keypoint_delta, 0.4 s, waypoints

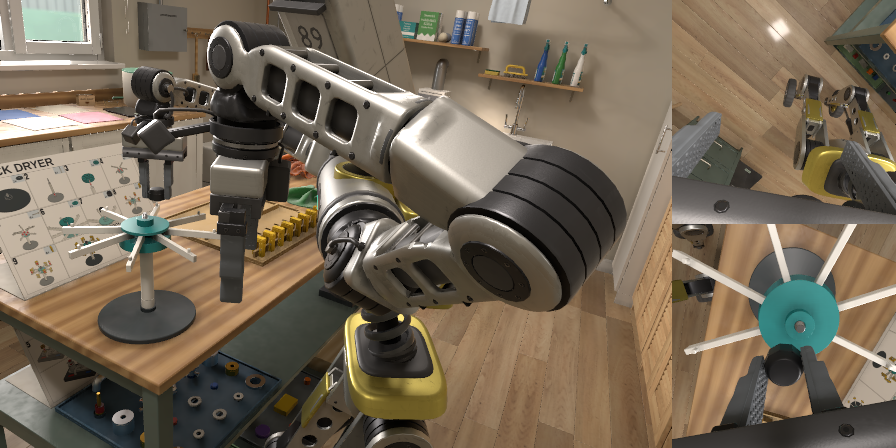R -322 344 928, 1 100 0, -100 1 -9, 31. L -75 243 470, 0 100 0, -4 0 100, 110. Base. Camera 631, 4 37 93, 99 -11 0

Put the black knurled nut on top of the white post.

R483504484486500506509500493 L500500500 B500500500
